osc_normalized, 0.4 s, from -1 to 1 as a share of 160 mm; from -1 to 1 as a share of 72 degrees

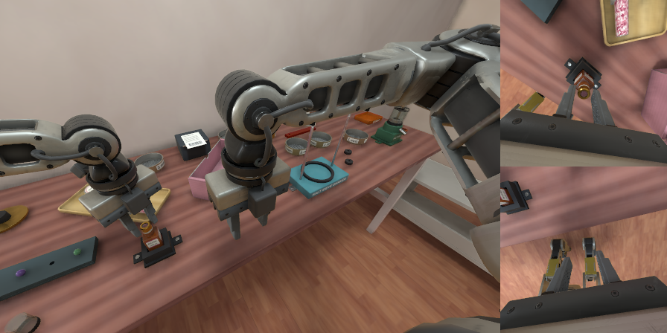R 300 -90 172, 0 0 -100, 18 -98 0, 43. L 420 112 106, 0 0 -100, 61 -79 0, 29. Base. Camera 122 -29 448, 74 -26 -62, -33 -94 0

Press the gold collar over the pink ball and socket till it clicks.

[0.000, 0.000, 0.000, 0.000, 0.000, 0.000, 0.21, 0.000, 0.000, 0.037, 0.000, 0.000, 0.000, 0.36, 0.000, 0.000, 0.000]
